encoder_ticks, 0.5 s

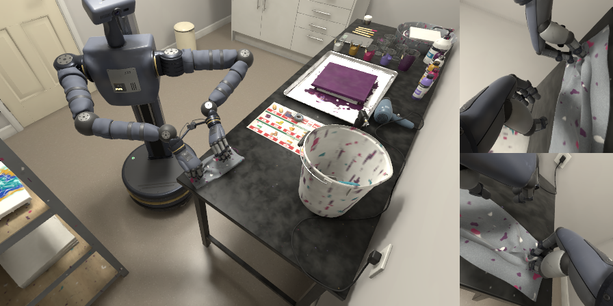R joints 77 -17 -94 65 -136 53 -125, 513 295 17, 8 11 -99, 75 65 13, 0, tips 15 40 125, 24 51 126, 6 52 126, -10 42 57, -22 41 52. L joints 93 95 -119 135 -5 -52 61, 466 417 69, 47 46 -75, -88 28 -37, 36, tips 15 -21 124, 21 -72 125, 4 -72 125, -12 -73 122, -27 -75 109. Torso joints 558. Camera 1177 351 898, -66 8 -75, 12 99 0
2922,1853,984,2783,506,2653,624,0,15,40,125,24,51,126,6,52,126,-10,42,57,-22,41,52,3102,3132,692,3587,1988,1454,2738,36,15,-21,124,21,-72,125,4,-72,125,-12,-73,122,-27,-75,109,558

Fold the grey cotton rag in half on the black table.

2921,1855,1002,2762,581,2651,565,36,15,18,124,24,70,126,6,69,125,-10,41,63,-21,39,60,3102,3131,693,3586,1989,1454,2737,36,15,-21,124,21,-73,125,4,-72,126,-12,-72,121,-28,-74,109,558
